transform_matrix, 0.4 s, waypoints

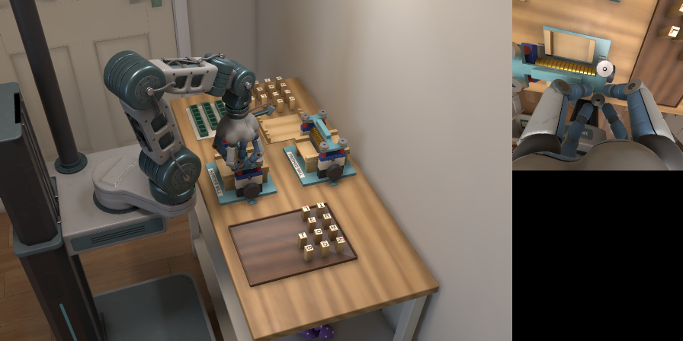R 372 -30 143, 0 0 -100, -58 -82 0, 32, tips 0 -26 158, 25 0 157, 0 25 158, -25 0 157. Base. Camera 52 -1112 1141, 24 70 -68, 95 -32 0
matrix: 0.815 -0.579 -0.001 0.372 -0.579 -0.815 0.001 -0.030 -0.002 0.000 -1.000 0.143; gripper: 0.032; thumb: 0.000 -0.026 0.158; index: 0.025 0.000 0.157; middle: 0.000 0.025 0.158; ring: -0.025 0.000 0.157
base: 0.000 0.000 0.000

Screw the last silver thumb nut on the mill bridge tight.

matrix: 0.954 0.301 -0.001 0.372 0.301 -0.954 0.000 -0.031 -0.001 0.000 -1.000 0.146; gripper: 0.033; thumb: 0.000 -0.025 0.158; index: 0.026 0.000 0.157; middle: 0.000 0.026 0.157; ring: -0.026 0.000 0.157
